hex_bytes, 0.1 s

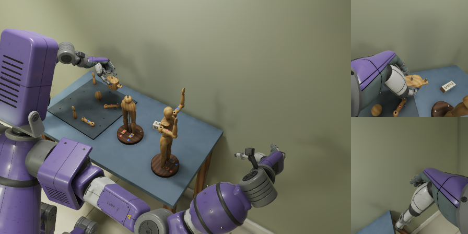R 289 735 589, -22 57 79, 96 0 27, 96, tips 15 -12 123, 21 106 124, 4 106 125, -13 107 122. L -230 897 1100, 54 77 -33, -53 0 -85, 17, tips 15 -24 124, 16 -67 125, 6 -44 63, -10 -42 56. Base. Camera 1094, 4 71 70, 100 -6 0

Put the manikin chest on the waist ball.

8008008008008008000008008008008008008008008008008008008009008827D5800800800FC3800800800800800800800800800800800800800800800
